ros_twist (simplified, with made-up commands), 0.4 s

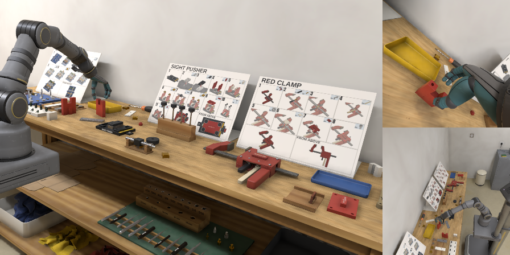R 579 162 93, 0 0 -100, 96 -27 0, 42, tips 13 12 105, 20 67 106, 6 66 106. Base. Camera -452 -1025 422, 81 52 -28, 56 -83 7

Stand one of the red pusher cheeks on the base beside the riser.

twist: {linear: {x: -0.004, y: -0.004, z: -0.064}, angular: {x: 0.00, y: 0.00, z: 0.02}}
gripper: {position: 0.026}
thumb: {thumb_x: 0.000, thumb_y: 0.018, thumb_z: -0.004}
index: {index_x: 0.000, index_y: -0.011, index_z: -0.004}
middle: {middle_x: 0.000, middle_y: -0.008, middle_z: -0.004}
cmd_vel: {linear: {x: 0.000, y: 0.000}, angular: {z: 0.000}}
